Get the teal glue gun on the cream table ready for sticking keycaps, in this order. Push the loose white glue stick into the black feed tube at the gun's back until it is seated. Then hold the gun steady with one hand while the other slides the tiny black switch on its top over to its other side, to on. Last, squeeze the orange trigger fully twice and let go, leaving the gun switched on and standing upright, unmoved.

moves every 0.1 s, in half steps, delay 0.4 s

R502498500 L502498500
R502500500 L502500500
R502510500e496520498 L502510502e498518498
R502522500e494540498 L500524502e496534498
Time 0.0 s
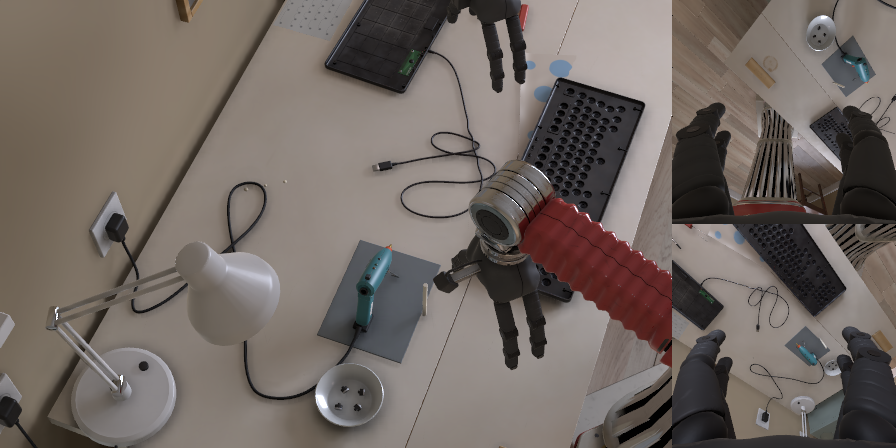C557 R537815531500600500539500408126t518426647i518574647m482574647r482426647e588782591 L532814421500600500461500592126t518574647i518426647m482426647r482574647e599766374

R500534502e494550498 L500536500e494546496
R500544502e494556498 L500542500e494552494
R500550500e496558500 L502550500e494556492
R502554500e496558500 L502554500e494558492
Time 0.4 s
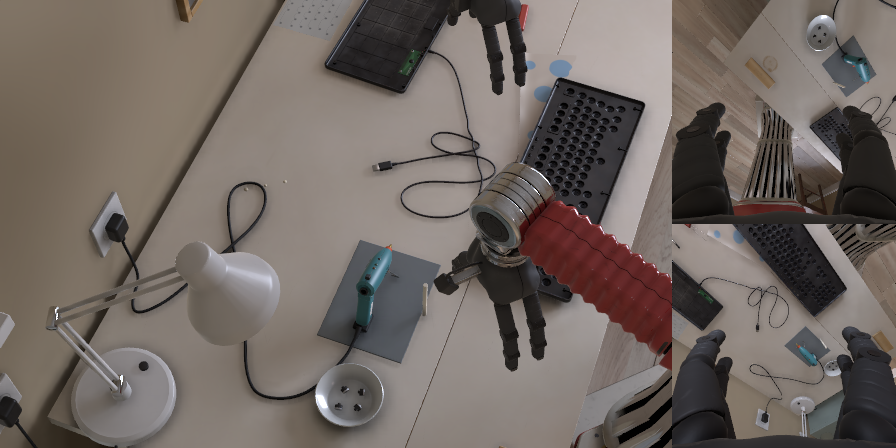C557 R538817531500600500539500408126t518426647i518574647m482574647r482426647e587783591 L533816421500600500461500592126t518574647i518426647m482426647r482574647e599768373

R502548500e496554500 L500548500e494552492
R502544500e496552500 L500544500e494550494
R502542500e496550498 L502540500e494550494
R502544502e496550500 L502542500e494550492
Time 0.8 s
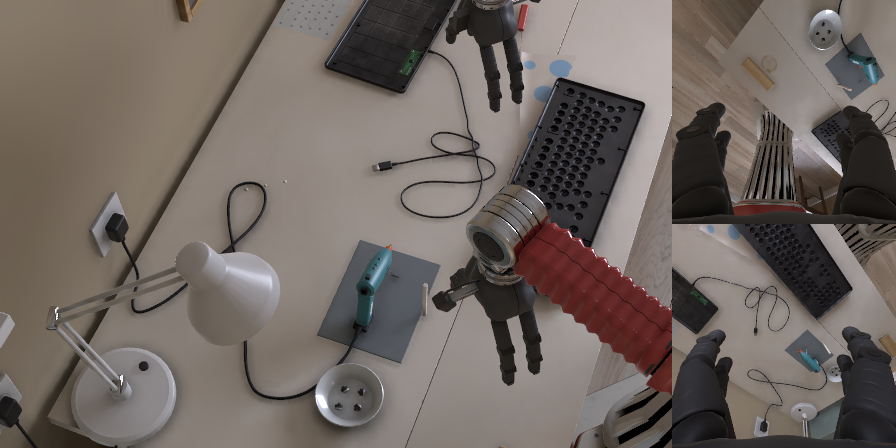C557 R537828531500600500539500408126t518426647i518574647m482574647r482426647e586795590 L532828421500600500461500592126t518574647i518426647m482426647r482574647e597779372

R500542502e496550500 L502542500e492550494
R500542500e496548498 L502544502e492550494
R502542500e496548498 L502542502e492550494
R502540500e496546500 L502538500e492548494
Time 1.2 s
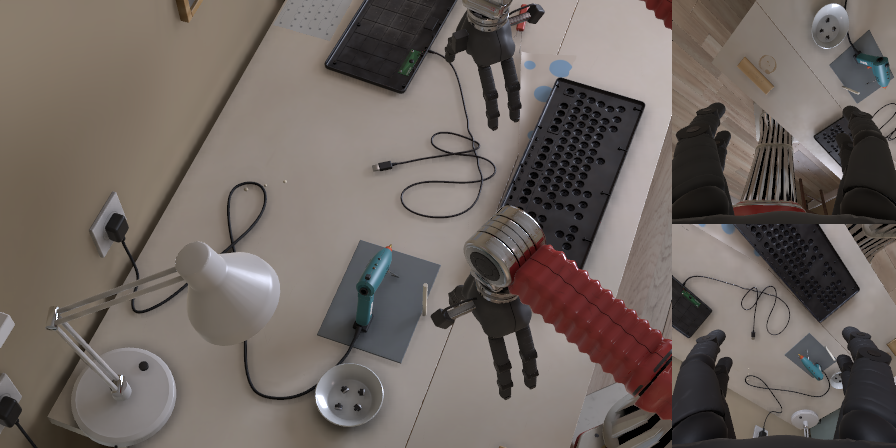C557 R537838531500600500539500408126t518426647i518574647m482574647r482426647e586807590 L532838421500600500461500592126t518574647i518426647m482426647r482574647e596790371

R502542500e496548500 L502540500e492550492
R502540500e498546500 L502540500e492548492
R502536502e498544500 L502536500e492546492
R502526502e496542498 L502526500e492542494
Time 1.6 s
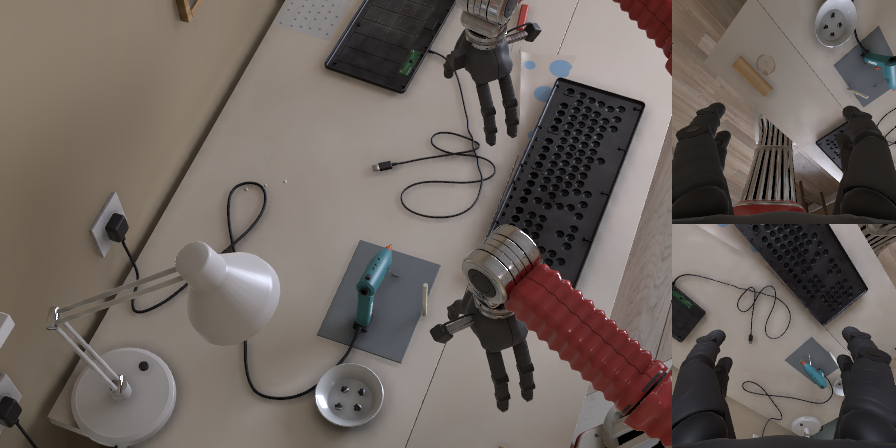C557 R537848531500600500539500408126t518426647i518574647m482574647r482426647e585818590 L532848421500600500461500592126t518574647i518426647m482426647r482574647e594801369

R504514502e496530498 L502512502e494530496
hold
hold
hold
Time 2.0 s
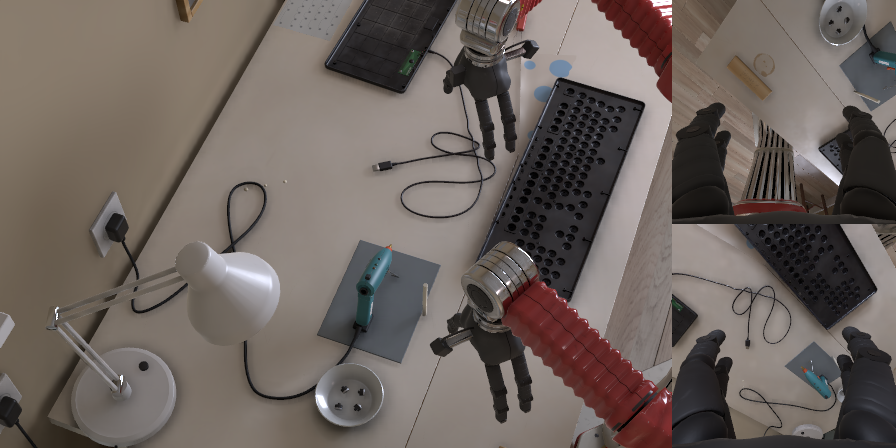C557 R537857531500600500539500408126t518426647i518574647m482574647r482426647e585828590 L532857421500600500461500592126t518574647i518426647m482426647r482574647e592812367

hold
hold
R494504494498496500500t500502500i500499500m500499500r500501500 L500508510504508512500t500498500i500502500m500502500r500498500
R486510486496492502500t500505500i500495500m500495500r500505500 L498518520508518522500t500495500i500505500m500505500r500495500
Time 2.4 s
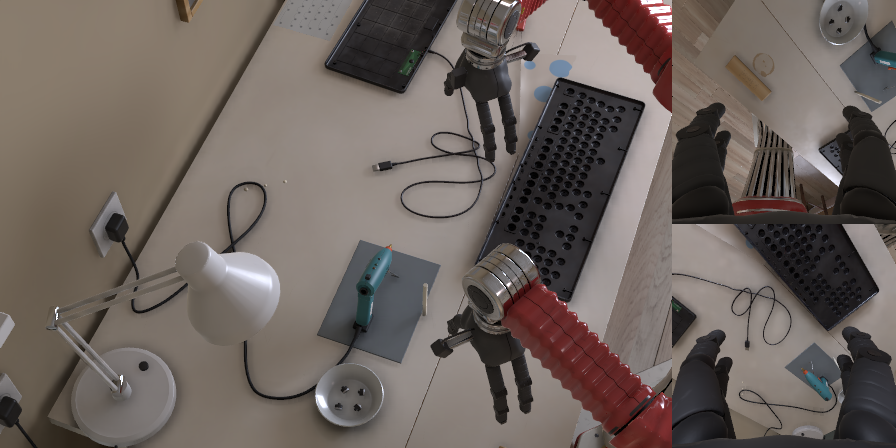C557 R538858531500600500539500408126t518426647i518574647m482574647r482426647e584832590 L533858421500600500461500592126t518574647i518426647m482426647r482574647e592815367

R480512480494488502500t500508500i500492500m500492500r500508500 L496522524510522526500t500492500i500508500m500508500r500492500
R478514478494486502500t500510500i500490500m500490500r500510500 L494524526512520528500t500490500i500510500m500510500r500490500
R476516478492486502500t500510500i500489500m500489500r500511500 L496524526512522530500t500490500i500511500m500511500r500489500
R474516476492486502500t500508500i500489500m500489500r500511500 L496522524512522528500t500492500i500511500m500511500r500489500
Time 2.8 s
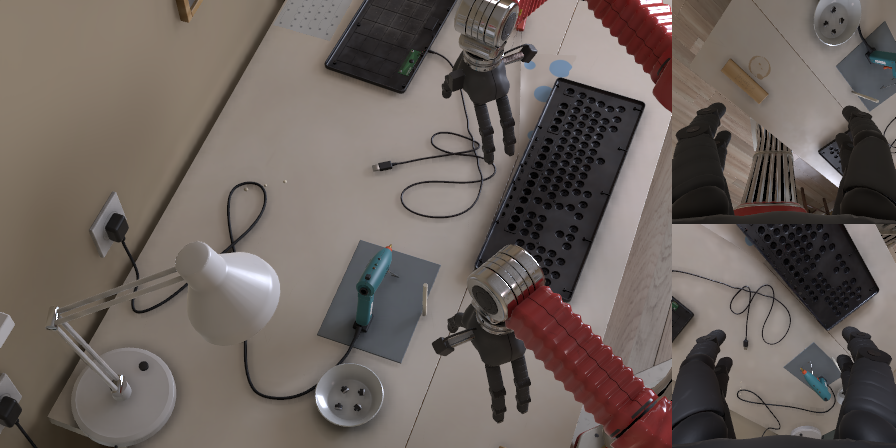C557 R536859531500600499541499409126t518427647i518573647m482573647r482427647e584832590 L532859423494600502465496594126t518573647i518427647m482427647r482573647e592816365

R474516476492484502500t500506500i500489500m500489500r500511500 L494522526512522528500t500494500i500511500m500511500r500489500
R474518476492484502500t500505500i500489500m500489500r500511500 L494524524512520528500t500495500i500511500m500511500r500489500
R474516476492486502500t500506500i500489500m500489500r500511500 L496524524512520528500t500494500i500511500m500511500r500489500
R476516476492486504500t500507500i500489500m500489500r500511500 L496524524512522528500t500493500i500511500m500511500r500489500
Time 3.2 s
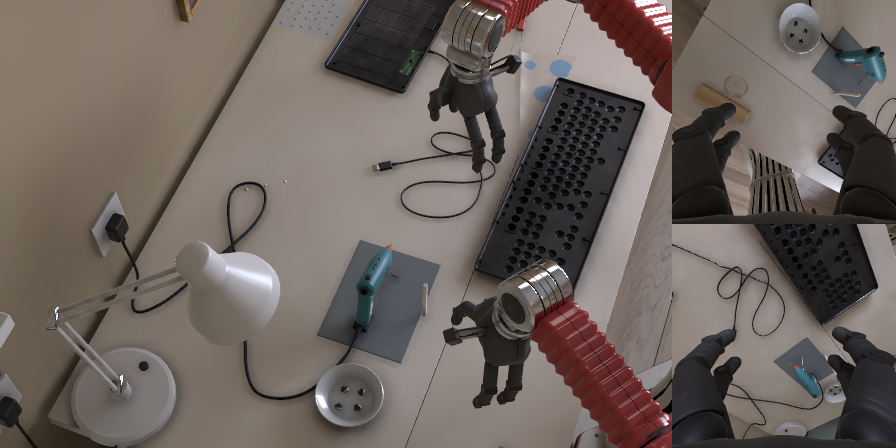C557 R531863525499600494550495413105t518439647i518561647m482561647r482439647e581831589 L530865428475596513484482597105t518561647i518439647m482439647r482561647e594822358

R474518476492486504500t500508500i500489500m500489500r500511500 L494524526512522528500t500492500i500511500m500511500r500489500
R474516476492486502500t500508500i500489500m500489500r500511500 L494524524510520528500t500492500i500512500m500512500r500488500
R474516476492484502500t500508500i500489500m500489500r500511500 L494524524510522528500t500492500i500512500m500512500r500488500
R474516476492484502500t500509500i500495500m500495500r500505500 L494526524512522528500t500491500i500512500m500512500r500488500
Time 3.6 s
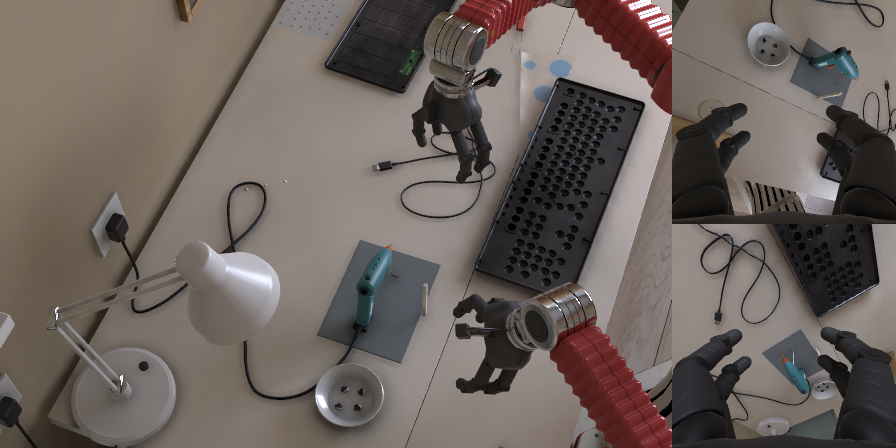C557 R524867520499599488560491420085t518446647i518548647m482548647r482452647e577831586 L528870434459587527504472596086t518554647i518452647m482452647r482548647e597830351

R474516476492486502500t500508500i500495500m500495500r500505500 L494526524512522528500t500491500i500512500m500512500r500488500
R474516476492486504500t500509500 L492524524512522528500t500491500i500511500m500511500r500489500
R474516476492484504500t500505500 L492524526512522528500t500490500i500506500m500506500r500494500
R474516476494484502500t500505500 L494526524512520528500t500489500i500504500m500504500r500496500
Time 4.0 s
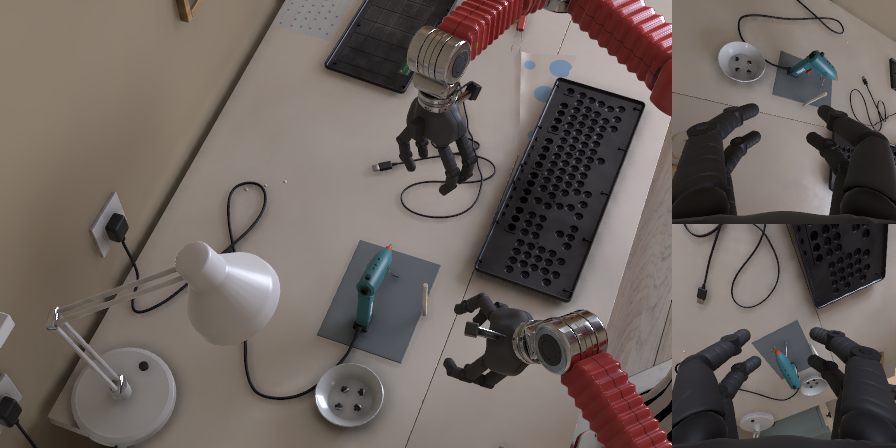C557 R518871514499598482569487428063t518456647i518535647m482535647r482465647e574832584 L526876440447574542526467591062t518544647i518465647m482465647r482535647e600839347

R474516476492486502500t500506499i500491498m500491498r500509498 L492526522512520530500t500489500
R474518476492486502500t500502500i500500499m500500499r500500499 L492524524512522530500t500495499i500509498m500509498r500491498
R474516476492486502500i500501500m500501500r500499500e480496482 L492524526510522528500t500484494i500526490m500526490r500474490
R474516476492486504500t500499500e482498482 L492526526510520528500t500497500i500499500m500499500r500501500
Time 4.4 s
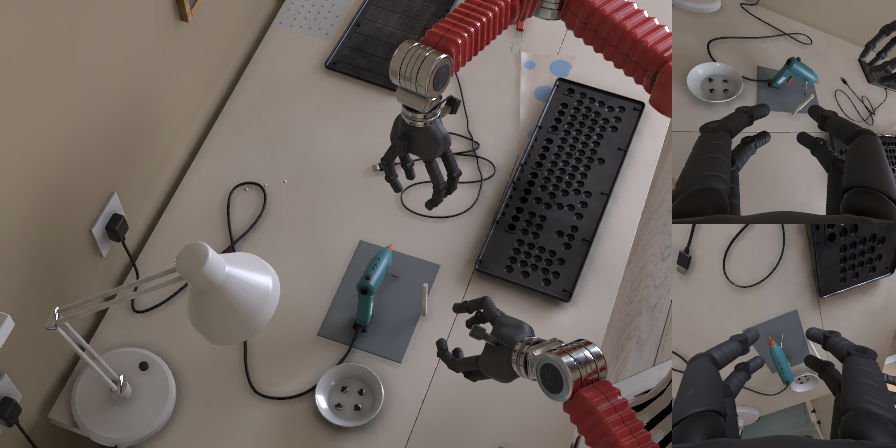C557 R512875509500597476577485438051t518465647i518532647m482532647r482468647e570832581 L524881446442558557547467582040t518532647i518476647m482476647r482524647e604851344

R474516476492484504500 L492526526512522528500i500493502m500493502r500507502
R476518478492484502500 L492524526512522528500
R474516476492486502500 L490524524512520528500e460442525
R474516476494486502500 L490522524512520528500e456448537
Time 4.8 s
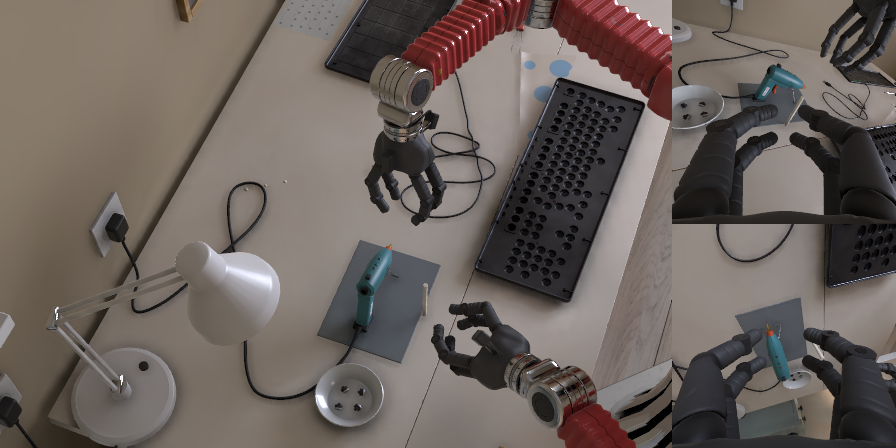C557 R506880503502596471583483447046t518468647i518531646m482531646r482469646e565833577 L522887452442539571566473570012t518519644i518491643m482491643r482509643e607860345

R474514476494486502500 L490522522512522528500
R476512478492488502500 L490522524510522528500
R480512482494488502500 L492522526510520528500
R486510486496490502500 L494518524510518524500
